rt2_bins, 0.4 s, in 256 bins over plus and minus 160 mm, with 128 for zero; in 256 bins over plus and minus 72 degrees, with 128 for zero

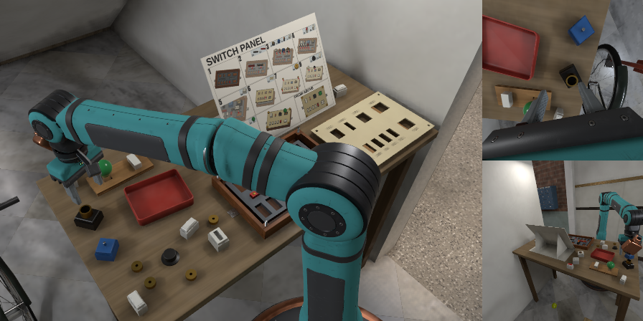R 669 133 947, 0 0 -100, -11 99 0, 59. Base. Camera 12 421 1710, 41 -56 -72, -79 -61 2

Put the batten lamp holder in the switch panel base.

0 128 128 128 128 128 128 118 142 154 126
